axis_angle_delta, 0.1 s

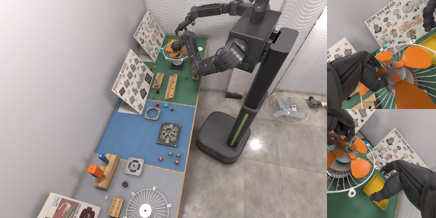R 625 -230 212, 0 0 -100, 87 50 0, 64, tips 12 1 105, 20 78 105, 5 78 105, -8 34 56, -18 33 51. L 585 -73 178, 12 -15 -98, -92 -39 -6, 5, tips 15 -26 90, 15 -50 92, 5 -38 53, -9 -36 47, -18 -35 43. Base. Camera -112 943 1127, 39 -42 -82, -82 -57 -9

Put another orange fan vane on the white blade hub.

right position: 0.0 0.0 0.0; gripper: 6.4; thumb: 0.0 -0.1 0.0; index: 0.0 0.0 0.0; middle: 0.0 0.0 0.0; ring: -0.1 0.0 0.0; little: 0.0 0.1 0.0
left position: 0.0 0.0 -0.4; gripper: 0.0; thumb: 0.1 -0.7 -0.2; index: 0.1 0.7 -0.4; middle: 0.0 0.0 0.0; ring: 0.0 0.0 0.0; little: 0.0 0.0 0.0
base: 0.0 0.0 0.0
